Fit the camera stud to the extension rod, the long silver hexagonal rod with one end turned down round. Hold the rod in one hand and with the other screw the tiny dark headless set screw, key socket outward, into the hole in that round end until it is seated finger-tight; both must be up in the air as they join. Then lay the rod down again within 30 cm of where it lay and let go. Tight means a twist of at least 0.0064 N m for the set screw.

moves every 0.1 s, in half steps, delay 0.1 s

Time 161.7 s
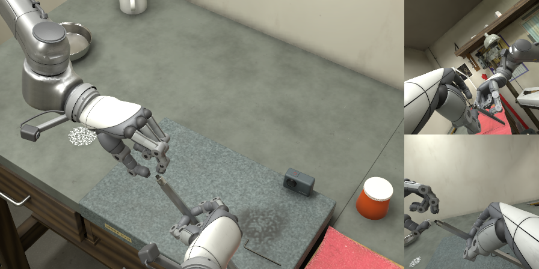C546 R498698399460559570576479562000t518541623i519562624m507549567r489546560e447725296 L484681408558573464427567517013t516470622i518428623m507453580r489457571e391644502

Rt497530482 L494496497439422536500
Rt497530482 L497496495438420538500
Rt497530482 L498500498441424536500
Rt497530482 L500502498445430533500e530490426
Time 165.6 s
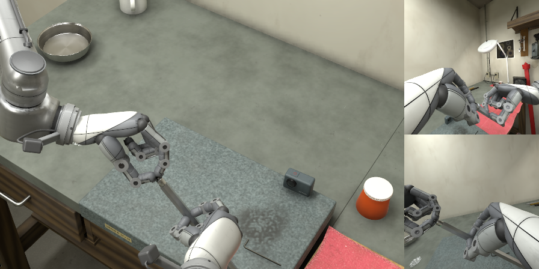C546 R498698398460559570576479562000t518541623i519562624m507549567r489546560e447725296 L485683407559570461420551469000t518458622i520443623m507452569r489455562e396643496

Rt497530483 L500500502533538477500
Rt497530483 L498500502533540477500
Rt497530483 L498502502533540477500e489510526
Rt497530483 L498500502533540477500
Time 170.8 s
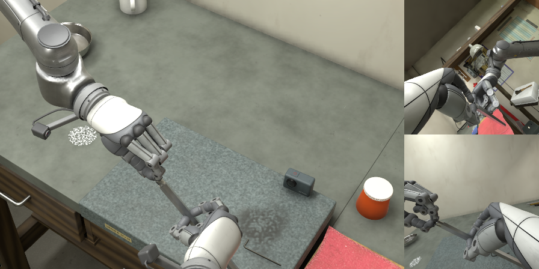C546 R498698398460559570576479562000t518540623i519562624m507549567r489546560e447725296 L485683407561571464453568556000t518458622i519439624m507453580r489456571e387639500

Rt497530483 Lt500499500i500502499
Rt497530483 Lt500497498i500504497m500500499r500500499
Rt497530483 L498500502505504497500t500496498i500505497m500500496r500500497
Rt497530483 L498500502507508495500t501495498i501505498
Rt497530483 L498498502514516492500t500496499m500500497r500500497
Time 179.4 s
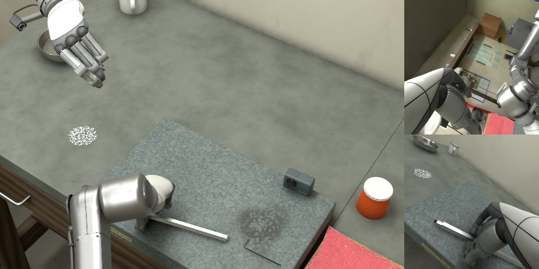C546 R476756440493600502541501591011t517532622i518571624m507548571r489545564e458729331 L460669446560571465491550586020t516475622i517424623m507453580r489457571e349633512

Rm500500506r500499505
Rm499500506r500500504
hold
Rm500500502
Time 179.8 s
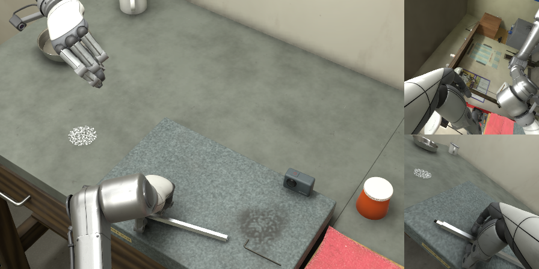C546 R476756440493600502541501591015t516529622i518573624m507547579r489543571e458729331 L460669446560571465491550586020t516475622i517424623m507453580r489457571e349633512

hold
hold
R498490498
R498478498
R498458498
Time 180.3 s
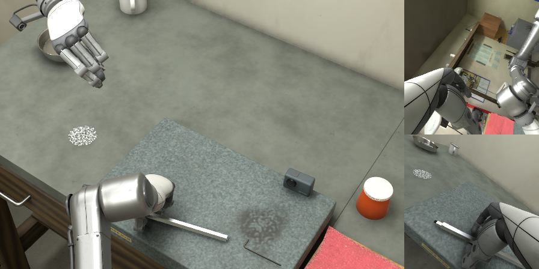C546 R476754440493600502541501591015t516529622i518573624m507547580r489543571e458728331 L460669446560571465491550586020t516475622i517424623m507453580r489457571e349633512

R498440498
R498428500
R496430499
R496436499
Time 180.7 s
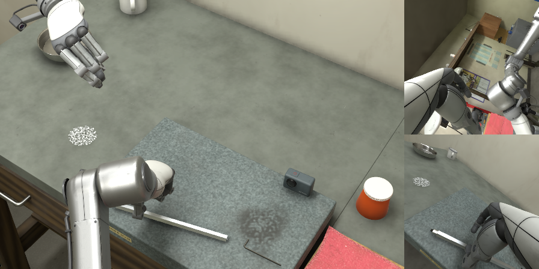C546 R476741440493600503541500591015t516529622i518573624m507547580r489543571e459720333 L460669446560571465491550586020t516475622i517424623m507453580r489457571e349633512

R498446498
R498456498
R498466498e500472500
R498480498e500482500
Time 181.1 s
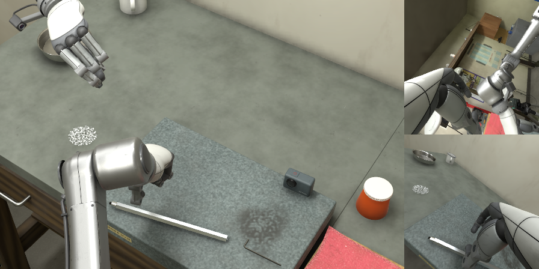C546 R476732440493600502541500591015t516529622i518573624m507547580r489543571e459714334 L460669446560571465491550586020t516475622i517424623m507453580r489457571e349633512

hold
hold
hold
hold
hold
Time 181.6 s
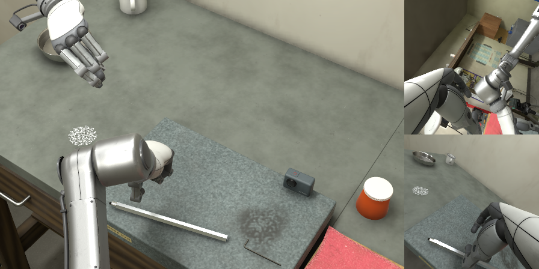C546 R476731440493600502541500591015t516529622i518573624m507547580r489543571e459713334 L460669446560571465491550586020t516475622i517424623m507453580r489457571e349633512

R499498496
R499498494
R499498494
hold
hold
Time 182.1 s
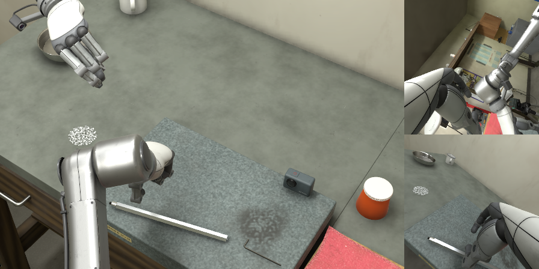C546 R476731440493600502541500591015t516529622i518573624m507547580r489543571e459713333 L460669446560571465491550586020t516475622i517424623m507453580r489457571e349633513

hold
hold
hold
hold
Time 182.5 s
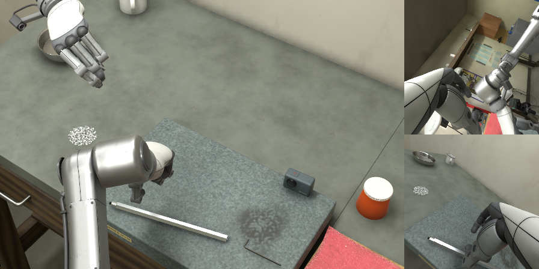C546 R476731440493600502541500591015t516529622i518573624m507547580r489543571e459713333 L460669446560571465491550586020t516475622i517424623m507453580r489457571e349633513

hold
hold
hold
hold
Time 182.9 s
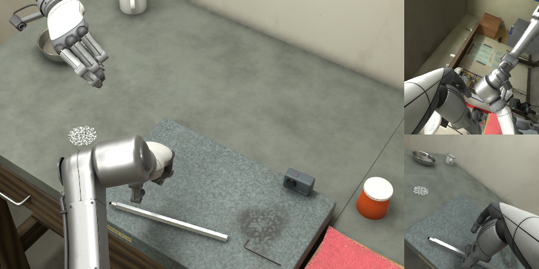C546 R476731440493600502541500591015t516529622i518573624m507547580r489543571e459713333 L460669446560571465491550586020t516475622i517424623m507453580r489457571e349633512

done
